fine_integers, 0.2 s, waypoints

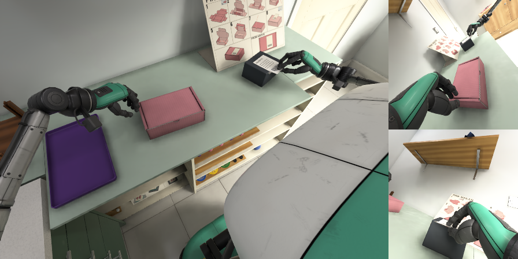R 505 -475 981, 62 59 -53, 56 14 81, 0, tips 15 41 123, 25 52 126, 6 58 124, -10 41 59, -21 40 54. L 563 129 1030, 10 -23 -97, -37 90 -25, 8, tips 15 -36 125, 21 -58 125, 4 -58 125, -13 -59 122, -27 -61 109. Base. Camera 144 133 1464, 49 -26 -83, -50 -86 -3
50535,-47457,98055,13323,21688,13716,0,1527,4135,12318,2500,5207,12587,598,5800,12431,-979,4062,5926,-2134,4022,5386,56296,12898,102998,-5898,30065,-3738,777,1511,-3558,12468,2096,-5828,12517,399,-5841,12493,-1285,-5861,12189,-2734,-6094,10897,0,0,0

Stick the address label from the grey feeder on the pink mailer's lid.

50784,-47371,99787,13409,21810,13582,0,1722,5830,11598,2099,3990,12087,522,5091,12088,-979,4162,5626,-2134,4122,5186,56369,12848,102997,-5898,30068,-3732,790,1466,-3474,12384,2094,-5836,12517,399,-5910,12521,-1285,-5855,12191,-2741,-6140,10898,-19,-14,-1
